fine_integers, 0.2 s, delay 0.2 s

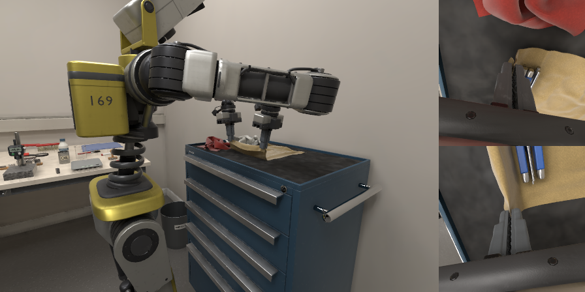R 462 -74 457, 0 17 -98, 100 1 0, 2. L 461 131 455, 0 -17 -98, 100 1 0, 3. Base. Camera -117 -626 614, 55 81 -20, 83 -56 0
46212,-7418,45730,-21142,-21428,-1833,221,46128,13076,45454,21167,21408,-1855,298,0,0,0

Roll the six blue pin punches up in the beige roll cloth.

50144,-7129,46122,-21165,-21418,-1850,333,49674,13305,45923,21162,21405,-1834,531,-1,5,3
